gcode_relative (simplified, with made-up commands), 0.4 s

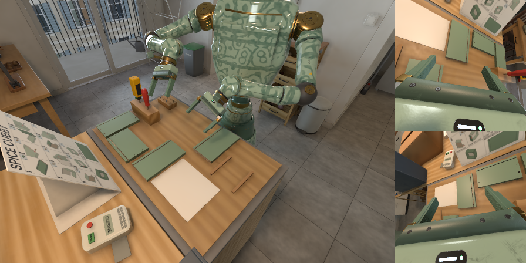R 530 -245 272, 77 6 -64, -21 -92 -34, 110. L 515 -70 175, 58 -50 -65, -38 -86 33, 110. Base. Camera 1086 209 704, -66 -32 -68, -44 90 -1

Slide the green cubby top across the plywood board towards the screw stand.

T1 G91 G1 X47.5 Y8.3 Z-36.3 A0.0 B0.0 C0.0 S70.0
T2 G91 G1 X30.3 Y-39.7 Z-23.6 A0.8 B2.1 C-7.4 S49.9
